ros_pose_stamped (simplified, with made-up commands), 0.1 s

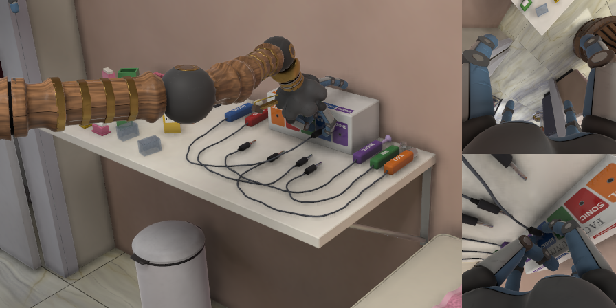R 1020 -315 942, 50 0 -86, 86 0 50, 84, tips 0 35 122, 22 0 179, 0 139 161, -23 0 179. L 662 543 1244, 0 0 -100, 0 -100 0, 195, tips 0 110 179, 110 0 179, 0 -110 179, -110 0 179. Base. Camera -385 -1433 1783, 62 64 -45, 69 -72 -7
right_pose: {position: {x: 1.0201, y: -0.3148, z: 0.9421}, orientation: {x: 0.681, y: 0.684, z: 0.184, w: 0.185}}
right_gripper: {position: 0.0844}
right_thumb: {thumb_x: 0.0000, thumb_y: 0.0347, thumb_z: 0.1223}
right_index: {index_x: 0.0224, index_y: 0.0002, index_z: 0.1787}
right_middle: {middle_x: 0.0000, middle_y: 0.1388, middle_z: 0.1612}
right_ring: {ring_x: -0.0227, ring_y: -0.0001, ring_z: 0.1789}
left_pose: {position: {x: 0.6623, y: 0.5427, z: 1.2444}, orientation: {x: 1.000, y: 0.000, z: -0.001, w: 0.000}}
left_gripper: {position: 0.1954}
left_thumb: {thumb_x: 0.0000, thumb_y: 0.1098, thumb_z: 0.1788}
left_index: {index_x: 0.1098, index_y: 0.0000, index_z: 0.1788}
left_middle: {middle_x: 0.0000, middle_y: -0.1099, middle_z: 0.1788}
left_ring: {ring_x: -0.1098, ring_y: 0.0000, ring_z: 0.1788}
base: {forward: 0.0000, left: 0.0000, turn_left: 0.000}

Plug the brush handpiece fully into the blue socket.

right_pose: {position: {x: 1.0159, y: -0.3148, z: 0.9401}, orientation: {x: 0.681, y: 0.684, z: 0.184, w: 0.185}}
right_gripper: {position: 0.0846}
right_thumb: {thumb_x: 0.0000, thumb_y: 0.0346, thumb_z: 0.1223}
right_index: {index_x: 0.0226, index_y: 0.0004, index_z: 0.1787}
right_middle: {middle_x: 0.0000, middle_y: 0.1401, middle_z: 0.1601}
right_ring: {ring_x: -0.0225, ring_y: 0.0001, ring_z: 0.1789}
left_pose: {position: {x: 0.6624, y: 0.5427, z: 1.2443}, orientation: {x: 1.000, y: 0.000, z: -0.001, w: 0.000}}
